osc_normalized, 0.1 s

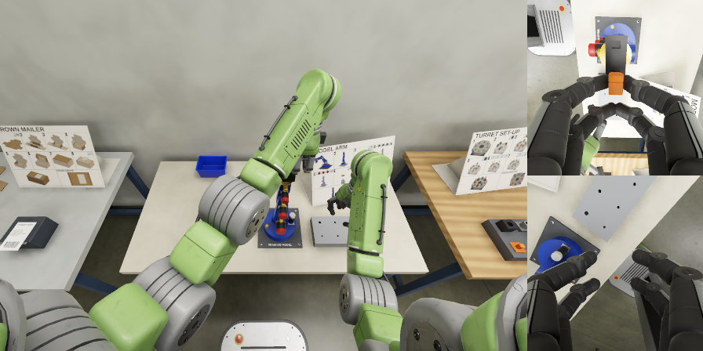R 466 -275 299, -1 0 -100, -78 -63 0, 38, tips 18 -27 146, 18 27 147, -18 26 147, -18 -27 146. L 547 -114 460, 0 3 -100, 100 -1 0, 8, tips 18 12 146, 18 -12 146, -18 -4 145, -18 6 145. Base. Head 0 52. Camera 109 -2 982, 61 0 -79, -1 -100 0

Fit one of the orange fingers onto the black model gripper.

[0.000, 0.000, 0.000, 0.000, 0.000, 0.000, 0.39, 0.000, 0.000, 0.000, 0.000, 0.000, 0.000, 0.000, 0.000, 0.000, 0.000, 0.000, 0.000, 0.001, 0.002, -0.009, -0.006, 0.001, 0.000, 1.00, 0.000, 0.000, 0.000, 0.000, 0.000, 0.000, 0.000, 0.000, 0.000, 0.000, 0.000, 0.000, 0.000, 0.000, 0.000, 0.000, 0.000]
